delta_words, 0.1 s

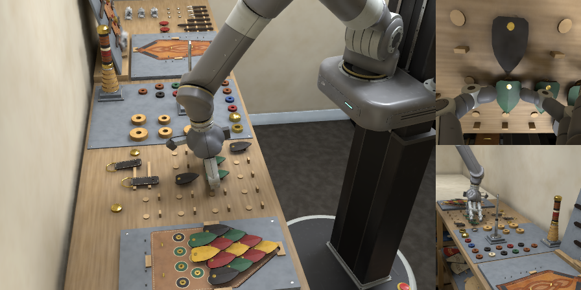R -1 846 1026, 15 99 7, -15 -4 99, 34, tips 0 -29 158, 30 122 160, 0 28 160, -30 124 158. Base. Camera 861, 1 59 81, 100 -2 0

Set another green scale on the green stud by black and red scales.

R right 0 close 3t500501499i500499501m500497499r500498502 B500500500
